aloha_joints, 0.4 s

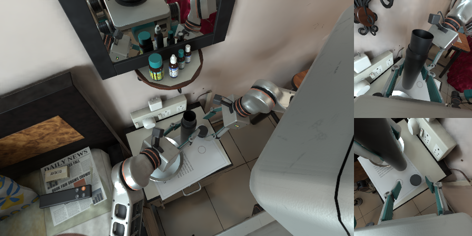R joints 68 28 -55 115 -164 94 -34, 576 -41 86, 19 43 -88, 93 -37 3, 79. L joints 34 21 -18 124 -141 69 -58, 573 50 166, 40 -81 -43, -90 -44 0, 50. Torso joints 71. Camera 334 188 816, 40 -16 -90, -38 -92 0
[0.586, 0.361, -0.322, 2.168, -2.468, 1.210, -1.004, 0.35, 1.181, 0.491, -0.963, 2.011, -2.863, 1.639, -0.587, 0.55, 0.071]

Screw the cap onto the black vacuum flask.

[0.452, 0.494, -0.243, 2.270, -2.283, 1.218, -1.125, 0.28, 1.607, 0.317, -1.372, 1.734, -2.757, 1.905, -0.597, 0.53, 0.071]
